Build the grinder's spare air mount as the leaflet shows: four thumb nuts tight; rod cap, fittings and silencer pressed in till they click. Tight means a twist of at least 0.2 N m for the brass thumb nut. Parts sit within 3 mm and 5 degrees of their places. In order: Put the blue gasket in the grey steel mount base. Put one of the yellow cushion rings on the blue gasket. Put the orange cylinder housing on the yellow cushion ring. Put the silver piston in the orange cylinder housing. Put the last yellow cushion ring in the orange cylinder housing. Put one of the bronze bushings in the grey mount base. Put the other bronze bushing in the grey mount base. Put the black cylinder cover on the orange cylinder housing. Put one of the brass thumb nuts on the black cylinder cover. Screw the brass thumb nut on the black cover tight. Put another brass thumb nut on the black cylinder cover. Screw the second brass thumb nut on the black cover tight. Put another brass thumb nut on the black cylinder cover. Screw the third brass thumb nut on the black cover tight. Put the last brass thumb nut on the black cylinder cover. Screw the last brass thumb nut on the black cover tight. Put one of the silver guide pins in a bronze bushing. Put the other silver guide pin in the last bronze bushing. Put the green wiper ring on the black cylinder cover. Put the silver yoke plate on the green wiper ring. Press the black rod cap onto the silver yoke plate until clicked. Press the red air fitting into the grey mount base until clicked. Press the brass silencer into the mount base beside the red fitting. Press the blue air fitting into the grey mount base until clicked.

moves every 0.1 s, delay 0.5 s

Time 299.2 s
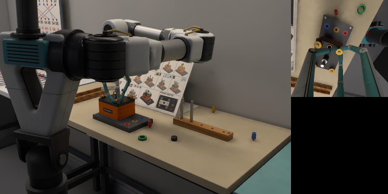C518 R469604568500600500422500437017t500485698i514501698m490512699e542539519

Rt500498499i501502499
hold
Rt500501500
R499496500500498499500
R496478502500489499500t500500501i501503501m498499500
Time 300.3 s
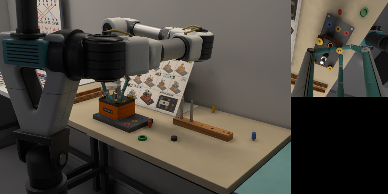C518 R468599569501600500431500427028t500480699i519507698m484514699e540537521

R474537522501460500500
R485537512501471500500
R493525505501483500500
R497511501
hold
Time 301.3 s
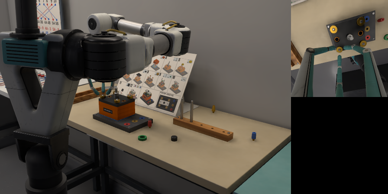C518 R452599584501600500504500400034t500477700i520512700m480512699e524537534

R498509499i498499500m501499500
R498511499
R499509499
hold
R499502500
hold
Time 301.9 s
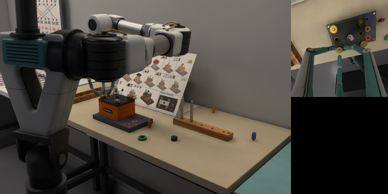C518 R452600584501600500504500400033t500478700i520512700m480512699e524537534

Rt500503500i497499500m502499500
Rt500506500i496497500m507496500
Ri496497500m509495500
Rt500506500i496497500m504498500
Rt500501500i495498500m499500500
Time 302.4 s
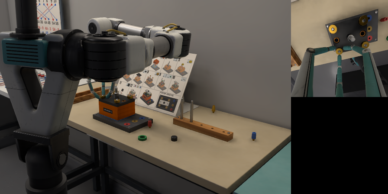C518 R452603584501600500504500400031t500478700i519511700m481511699e524539534

Rt500506498i493497498m507495497
Rt500513495i485492494m518489493
Rt500516494i482489492m522488491
Rt500514495
hold
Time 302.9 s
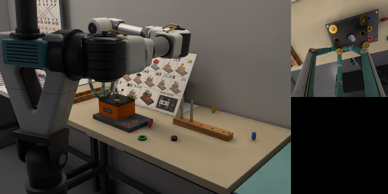C518 R452603584501600500504500400021t500484700i514508700m485509700e524539534

Ri482491492
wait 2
R498499499500505500500t500519493i476487489m527485488
R498499499500510500500t500520492i475487488m528484487
R498499499500514500500i474487488m529484487
R498499499500516500500m528483487
R498499499501517500500t500522492i469486486m531480485
R499499499501517500500t500519493i472489488m526481487
R499499499500517500500i471491488
R499499499500517500500t500521492i468491486m526478486
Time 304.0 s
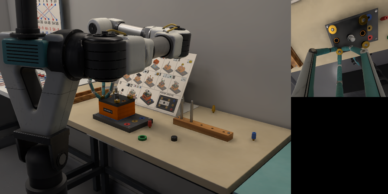C518 R452603584500600500498500400017t500486699i513506699m486509699e524539534

R499499499500517500500t500524491i464490484m529475484
R499498499500517500500t500526489i460489482m532472481
R499498499500517500500t500528488i458490480m532470480
R499498499500517499500i457492480m531469480
R499498498500513499500t500527489i457493481m530467480
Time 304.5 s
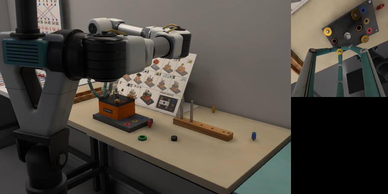C518 R452603584500600500475500403017t500486699i515504699m489511699e524539534

Ri457495481m529465480
hold
Ri456498481m527463480
hold
Ri456500481m527461479
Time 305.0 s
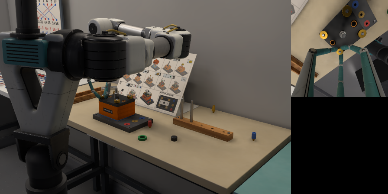C518 R452604584500600500454500411017t500487698i515502698m491513699e524539534

R498498498500499500500t501527489m526460479
R498498498500493500500t501527489i455501481m526459479
R498498499500487500500t501520492i466496486m525472485
R498498499500487500500t500507498i489499497m508490497
Rt500499500i501500500m500501500
Rt500499500m499501500
R499499499t500499500i501501500m499501500
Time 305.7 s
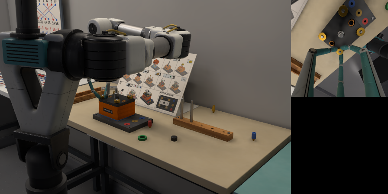C518 R452604584501600500451500413017t500486698i515502698m490513699e524539534

Rt500499500i501501500m499501500
Rt500497500i502502500m497502500
Rt500497499
Rt500498500i502503500m497501500
Rt500499501i501504500m497498500
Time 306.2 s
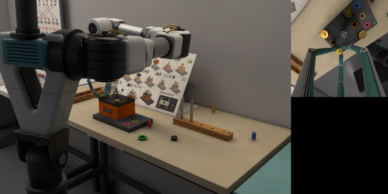C518 R452603584500600500463500407022t500484699i517502699m488514700e524539534

R499496499500497500500t500499501i500505500m497497500
R501479499500484500500t500499501m497497500
R505460499500468500500t500499500i500503500m498498500
R513450499500456500500t500499500
R521452498500450500500t500498500i501502500m498500500
